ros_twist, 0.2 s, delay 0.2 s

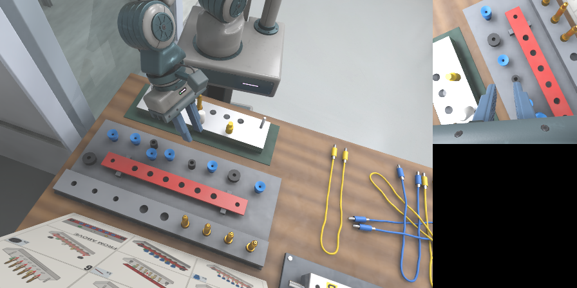R 495 12 110, 19 38 -91, 89 -46 -1, 24. Camera 812 80 588, -53 -2 -85, -18 98 9

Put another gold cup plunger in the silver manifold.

twist: {linear: {x: 0.204, y: 0.031, z: -0.004}, angular: {x: -0.38, y: 0.31, z: -0.48}}
gripper: {position: 0.024}
